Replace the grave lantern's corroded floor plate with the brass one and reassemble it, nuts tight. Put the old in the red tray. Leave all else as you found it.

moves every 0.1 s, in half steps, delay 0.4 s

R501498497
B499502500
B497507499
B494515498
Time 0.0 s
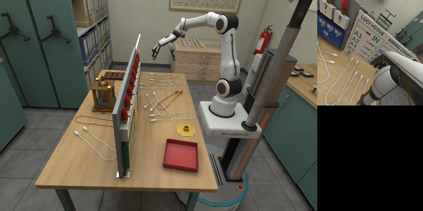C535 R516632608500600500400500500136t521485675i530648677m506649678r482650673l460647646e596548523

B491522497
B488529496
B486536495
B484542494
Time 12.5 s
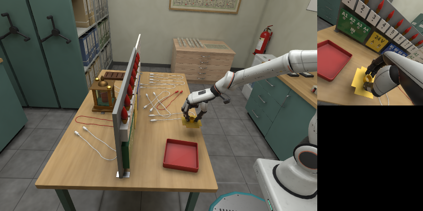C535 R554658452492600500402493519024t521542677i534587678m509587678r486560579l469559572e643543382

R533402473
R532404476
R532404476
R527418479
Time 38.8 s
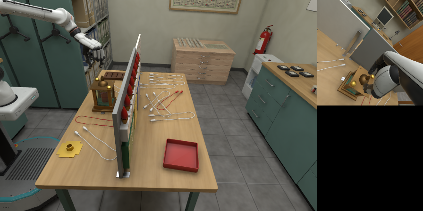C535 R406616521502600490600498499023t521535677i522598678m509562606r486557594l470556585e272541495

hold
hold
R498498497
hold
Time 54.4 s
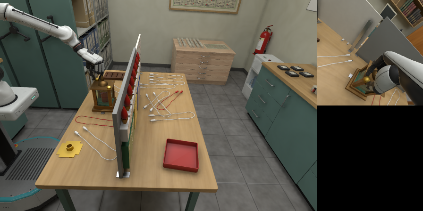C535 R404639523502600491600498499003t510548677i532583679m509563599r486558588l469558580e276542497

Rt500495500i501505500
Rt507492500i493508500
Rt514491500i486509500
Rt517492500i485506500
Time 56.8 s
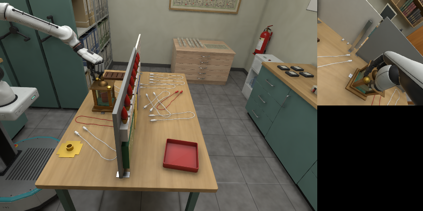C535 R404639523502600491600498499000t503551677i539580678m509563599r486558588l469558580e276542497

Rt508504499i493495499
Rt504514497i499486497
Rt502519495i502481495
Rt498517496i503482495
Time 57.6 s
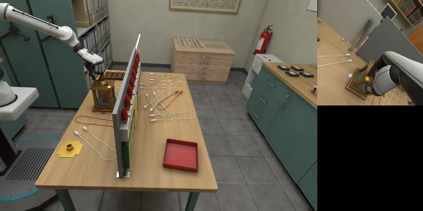C535 R404639523502600491600498500009t521544676i522587678m509563599r486558588l469558580e276542497

Rt498521496i504481494
Rt500522496i502480494
Rt502521497i500480495
Rt505520497
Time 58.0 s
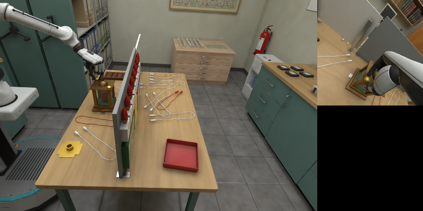C535 R404639523502600491600498499008t516545676i526586678m509563599r486558588l469558580e276542497

Rt497502500i503498500
Rt496499500i505502500
Rt496498500
Rt501495500i499505500
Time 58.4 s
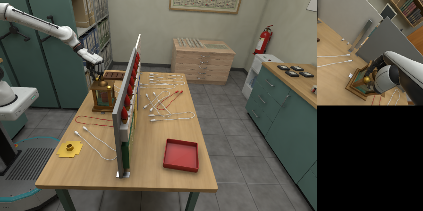C535 R404639523502600491600498499001t507550677i535581678m509563599r486558588l469558580e276542497

Rt509492500i492508500
Rt516491500i486509500
Rt516493500i485507500
Rt510501499i490499499
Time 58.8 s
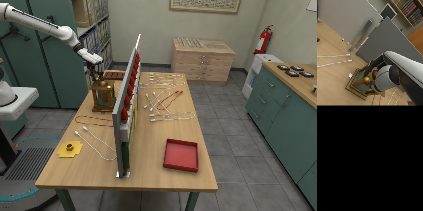C535 R404639523502600491600498499001t502550677i540581679m509563599r486558588l469558580e276542497

Rt505511497i497489497
Rt502518496i501482496
Rt498518496i503481495
hold
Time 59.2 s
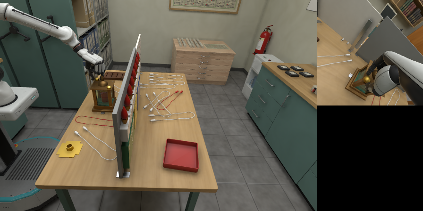C535 R404639523502600491600498499014t517541677i526590679m509563599r486558588l469558580e276542497

Rt498518495i504482494
Rt498519495i504482494
Rt498520496i505481494
Rt499521496i505481494
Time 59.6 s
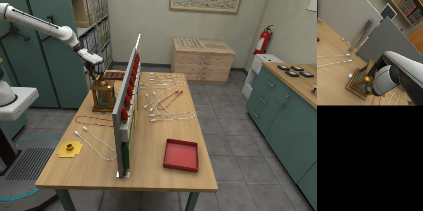C535 R404639523502600491600498500009t520544676i522586678m509563599r486558588l469558580e276542497

Rt501521496i504480494
Rt503521496i502480494
Rt504520497
Rt497503500i503497500
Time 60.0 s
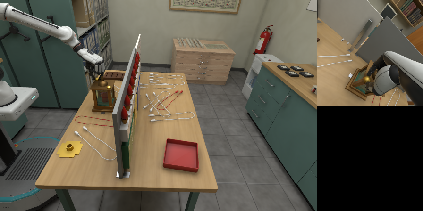C535 R404639523502600491600498499007t514546676i527585678m509563599r486558588l469558580e276542497

Rt496500500i503500500
Rt495498500i504502500
Rt499496500i501504500
Rt506492500i495507500
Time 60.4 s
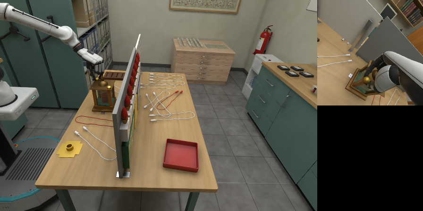C535 R404639523502600491600498499000t506551676i536580678m509563599r486558588l469558580e276542497

Rt514491500i488509500
Rt517492500i485507500
Rt512497500i488502500
Rt507507498i495493498
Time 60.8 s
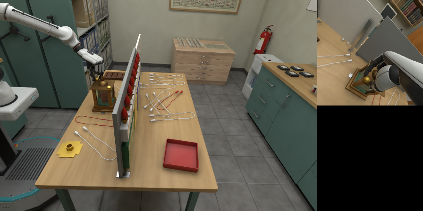C535 R404639523501600491600498499001t501549677i540581678m509563599r486558588l469558580e276542497

Rt503516497i500484496
Rt503519496i502481495
Rt498517496
Rt497517496i503482495
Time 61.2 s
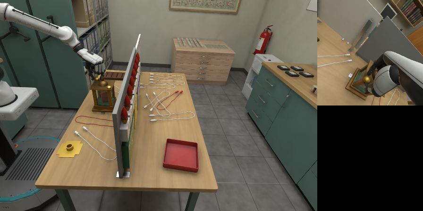C535 R404639523502600491600498499015t519540677i524590678m509563599r486558588l469558580e276542497

Rt497518495i504482494
Rt497519495i505481494
Rt498520495i505481494
Rt499521496i504481494
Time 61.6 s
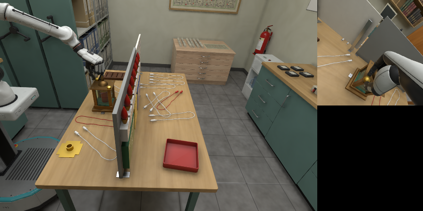C535 R404639523502600491600498500009t520544677i523586678m509563599r486558588l469558580e276542497

Rt501522496i503481494
Rt503521497i501481495
Rt505520497i499481495
Rt497501500i504499500
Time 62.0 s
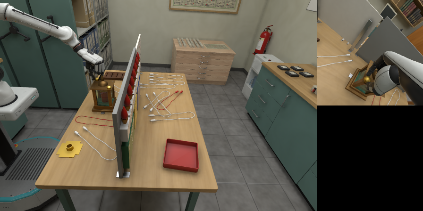C535 R404639523502600491600498499007t513546676i528585678m509563599r486558588l469558580e276542497

Rt495498500i505502500
Rt497497500i504504500
Rt502494500i498506500
Rt510491500i490509500
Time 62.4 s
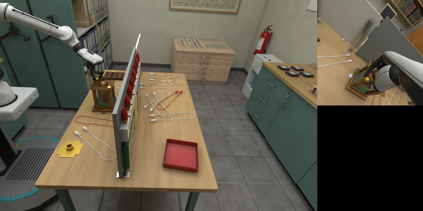C535 R404639523502600491600498499000t506551677i536579679m509563599r486558588l469558580e276542497

Rt516491500i484509500
Rt515495500i486504500
Rt509503499i492496499
Rt505513497i499487497
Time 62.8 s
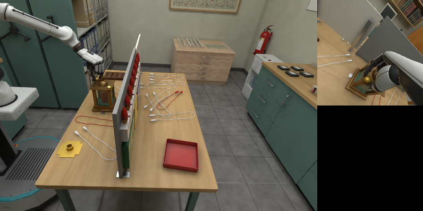C535 R404639523502600491600498499003t502548677i540582678m509563599r486558588l469558580e276542497

Rt503518496i502482495
Rt499518496i503482495
Rt498517496i503482495
Rt497518496i503482495
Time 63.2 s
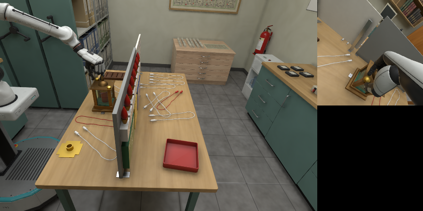C535 R404639523502600491600498499013t520541676i523589678m509563599r486558588l469558580e276542497

Rt498519495i504482494
Rt499520496i505481494
Rt500521496i505481494
Rt501521496i503480494
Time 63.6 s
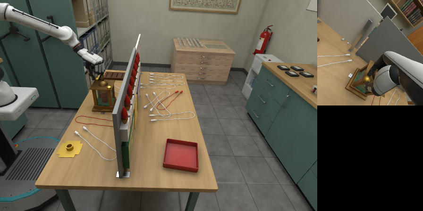C535 R404639523502600491600498499009t519544676i524586678m509563599r486558588l469558580e276542497

Rt503521496i501481494
Ri499481494
Rt497502500i503498500
Rt496499500i503502500
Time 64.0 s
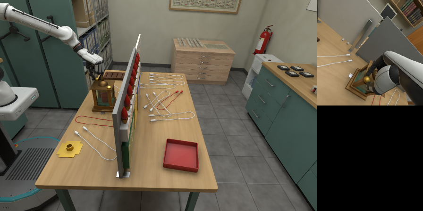C535 R404639523502600491600498499005t511547677i531584678m509563599r486558588l469558580e276542497

Rt496498500i504503500
Rt500496500i500505500
Rt507492500i493508500
Rt514490500i486509500
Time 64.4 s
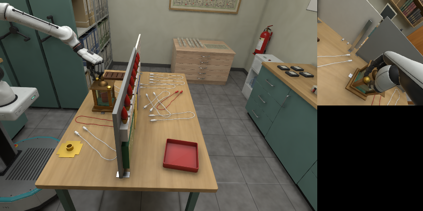C535 R404639523502600491600498499000t505552676i538578678m509563599r486558588l469558580e276542497

Rt516492500i484507500
Rt512499500i490500500
Rt506509498i496491498
Rt503517497i501482496
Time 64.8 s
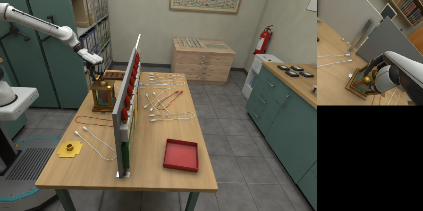C535 R404639523502600491600498499005t504547676i538585678m509563599r486558588l469558580e276542497

Rt502519496i502482495
Rt498517496i503482495
Rt497518496i504482495
Rt497518495i505482494
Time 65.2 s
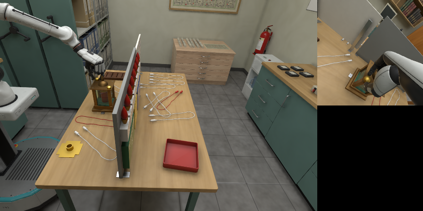C535 R404639523502600491600498499012t521543676i523588678m509563599r486558588l469558580e276542497

Rt498519495i505481494
Rt499520496i504481494
Rt500521496i503481494
Rt501522496i501481494
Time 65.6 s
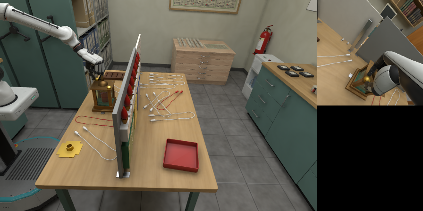C535 R404639523502600491600498499009t518544677i524586678m509563599r486558588l469558580e276542497

Rt503522496i500481494
Rt505520497i498482495
Rt496501500i503500500
Rt495498500i504503500
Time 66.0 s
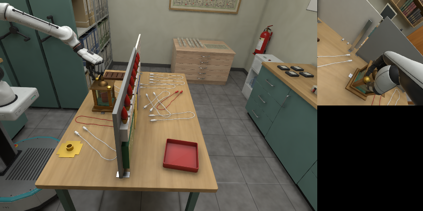C535 R404639523502600491600498499005t511547677i532583678m509563599r486558588l469558580e276542497

Rt497496500i502505500
Rt504493500i497507500
Rt512491500i489509500
Rt517491500i485508500
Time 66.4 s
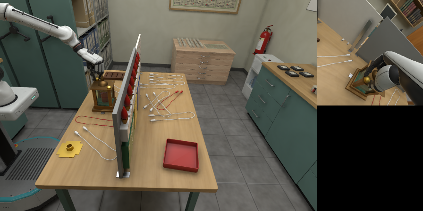C535 R404639523502600491600498499000t504552677i538579678m509563599r486558588l469558580e276542497

Rt514496500i487503500
Rt508504499i493494499
Rt504514497i499485497
Rt503519496i502481496
